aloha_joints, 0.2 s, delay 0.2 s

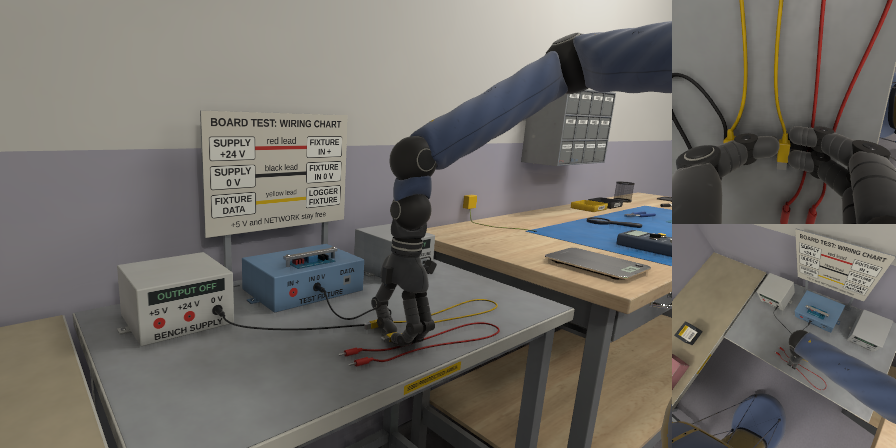R joints 98 43 -123 116 -59 -6 -7, 647 -226 3, 1 5 -100, -97 23 0, 10, tips 0 -17 159, 15 15 160, -15 16 160. Torso joints 765. Base. Camera 146 471 437, 68 -69 -23, -71 -71 3
[1.718, 0.747, -2.152, 2.027, -1.038, -0.107, -0.122, 0.07, 0.000, -0.017, 0.159, 0.015, 0.015, 0.160, -0.015, 0.016, 0.160, 0.765, 0.000, 0.000, 0.000]

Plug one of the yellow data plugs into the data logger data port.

[1.719, 0.743, -2.152, 2.027, -1.041, -0.107, -0.121, 0.05, 0.000, -0.016, 0.159, 0.015, 0.015, 0.160, -0.015, 0.015, 0.160, 0.765, 0.000, 0.000, 0.001]
